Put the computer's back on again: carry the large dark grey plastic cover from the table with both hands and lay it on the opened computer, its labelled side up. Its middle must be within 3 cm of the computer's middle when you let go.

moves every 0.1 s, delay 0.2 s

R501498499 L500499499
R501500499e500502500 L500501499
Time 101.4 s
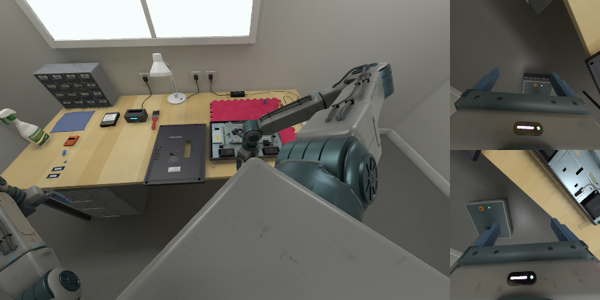C551 R528663358500600500565500576110e605560356 L336656295500600500566500576110e402622237

R501505498e500507500 L500505499e499505501
R501512498e499513501 L501513498e499513501
R501520498e503528496 L500521498e500521501
R501528499e513555484 L500529499e500526500
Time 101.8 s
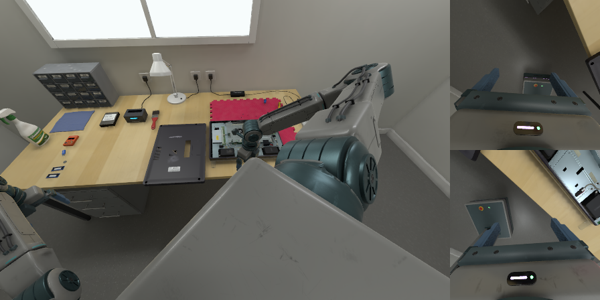C551 R528663358500600500565500576110e605560356 L336656295500600500565500576110e402622237

R501533499e517570476 L500533499e500528500
R501532499e513562481 L501532499e500528500
R501529499e506546490 L501529499e500528500
R501526499e502534497 L500527499e499528501
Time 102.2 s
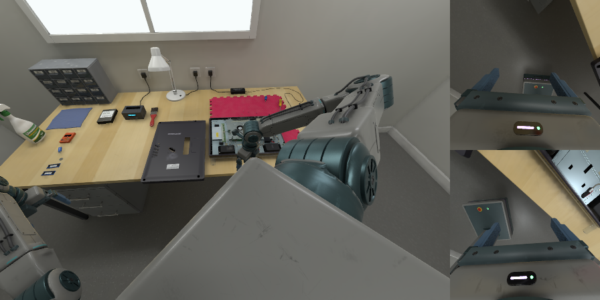C551 R529664358500600500565500576110e608565352 L336657295500600500565500576110e403621237

R500526499e501532498 L499527498e499527501
R500526498e501530499 L499527499e499527501
R501526498e500528501 L500526498e499527501
R501526498e500529499 L501526499e500527501
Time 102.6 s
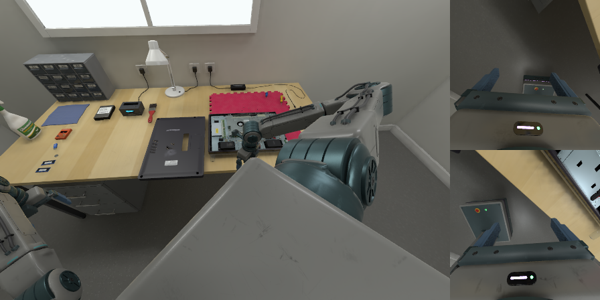C551 R528665358500600500565500576110e610569350 L336658295500600500565500576110e403621237

R501526499e500529500 L501526499e500527501
R501527499e501532498 L501528499e500528501
R501526499e500529500 L500527499e499528501
R500523499e494512509 L500524499e499527501
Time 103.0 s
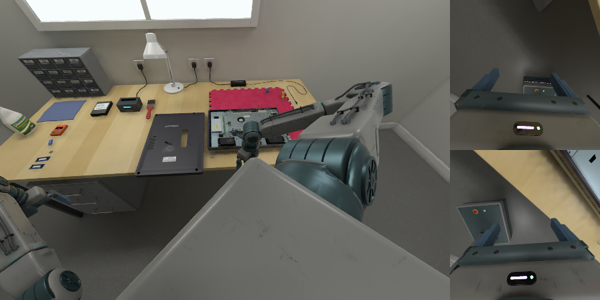C551 R528665358500600500565500576110e609569350 L336657295500600500565500576110e403621237

R500516499e482485523 L500517498e498523501
Re484480521
hold
R501499498
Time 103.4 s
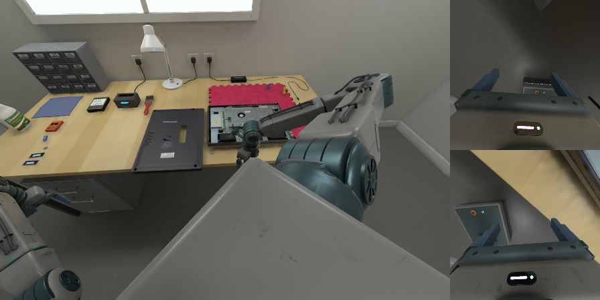C551 R528663358500600500565500576110e608565352 L336656295500600500565500576110e402621237

Re500499500
L501499499
hold
L500500500500500500460
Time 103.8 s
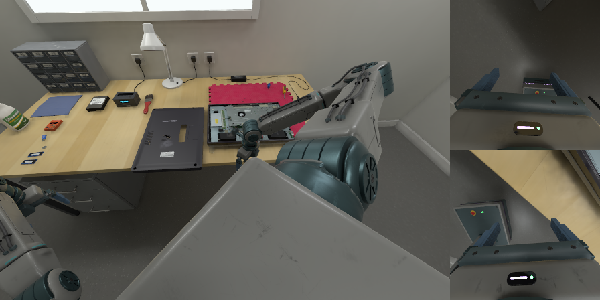C551 R528663358500600500565500576110e605559356 L336656295500600500565500576110e402622237

R497495502501502501500 L506502503503499499460
R490489505502504502500 L515505509507498497460
R481483511503507504500 L527509517512496495460
R473477516504510505500 L537512524516495493476
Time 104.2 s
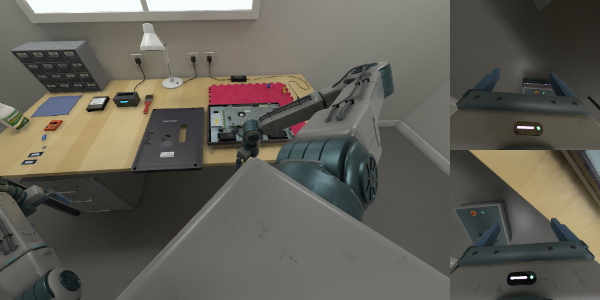C551 R528662359500600500566500575110e605560356 L337656296500600501565499576095e403622237

R469475521504512506500 L543514529520493492500
R466475525505512506500 L545514531521493491500
R464477528505512506500 L543514531522493491500
R463479530505512506500 L541513531522493490500
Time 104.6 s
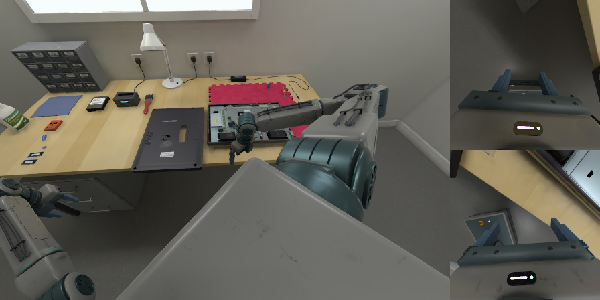C551 R518655366494600505575501566110e608577349 L350661305508597522559478578060e411630234

R463482531504512506500 L539512530523493490500
R463483531504511506500 L537510529523493490500
R463486532503511506500 L535509528523493490500
R463487532502511505500 L533508527522492491500
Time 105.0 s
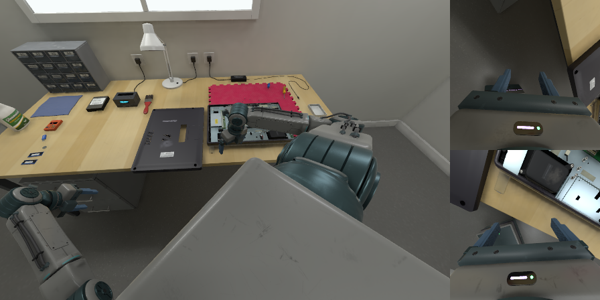C551 R508650374489599510582503557110e603596345 L361665314514589542551457575060e417635232

R463490532502512505500 L531507526522492491500
R462492531501512504500 L529506526522492491500
R462494531500512503500 L526504525523493490500
R461496530499511502500 L524503524523493490500
